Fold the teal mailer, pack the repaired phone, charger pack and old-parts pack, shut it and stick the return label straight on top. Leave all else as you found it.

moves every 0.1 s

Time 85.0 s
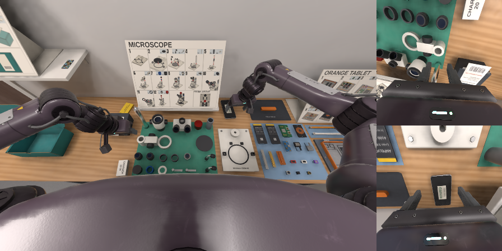C561 R567651366498599517400500492094e605566292 L432634318513596526401514499040e368557250 E500560

R493522536
R494519526
R497511513
hold
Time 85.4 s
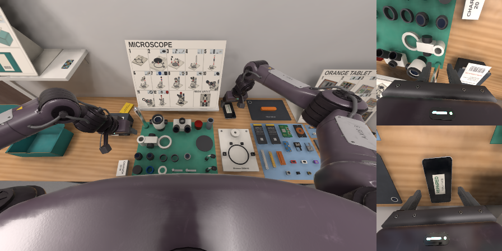C561 R564659378498599517400500492094e593569300 L432634318513596526401514499040e369557250 E500560

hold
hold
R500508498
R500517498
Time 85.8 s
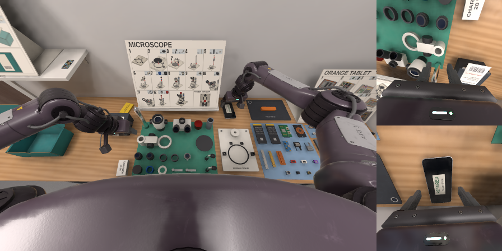C561 R564660378498598518400500492094e593570300 L432634318513596526401514499040e368557250 E500560

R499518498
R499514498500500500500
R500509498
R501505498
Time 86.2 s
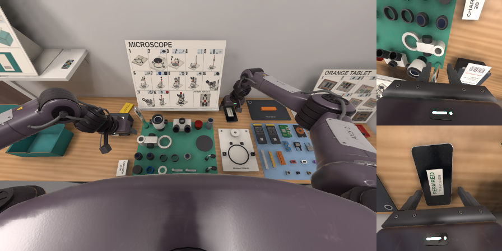C561 R564667377499599517400500492094e591573300 L432634318513596526401514499040e368557250 E500560

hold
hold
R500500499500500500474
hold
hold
